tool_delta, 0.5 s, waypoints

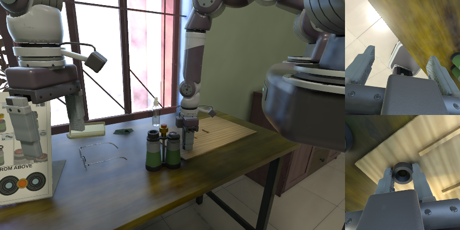R 67 358 685, 1 100 0, -22 0 98, 34. L -204 157 324, 1 100 0, 23 0 97, 94. Base. Camera 382, 1 33 94, 100 -3 0

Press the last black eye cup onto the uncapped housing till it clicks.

R503494444500500500490 L500500500 B500500500
